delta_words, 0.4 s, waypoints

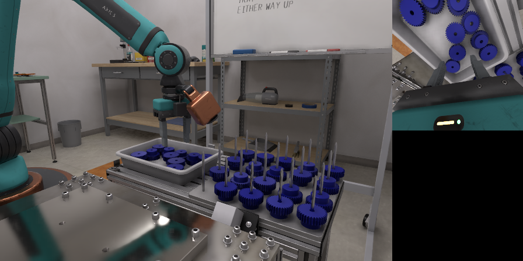R -62 215 730, 0 100 0, 86 0 50, 58. Camera 300, 0 25 97, 100 1 0

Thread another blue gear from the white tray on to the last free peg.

R down 59 tipaway 0
